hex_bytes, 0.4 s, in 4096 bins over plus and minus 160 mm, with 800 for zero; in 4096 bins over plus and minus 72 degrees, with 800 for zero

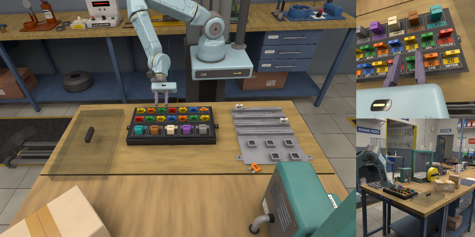R -109 544 721, -2 49 -87, -100 -1 2, 29. Base. Camera 1485, -3 66 75, 100 5 0

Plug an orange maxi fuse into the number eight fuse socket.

9725E09218236CD71B80B800800800
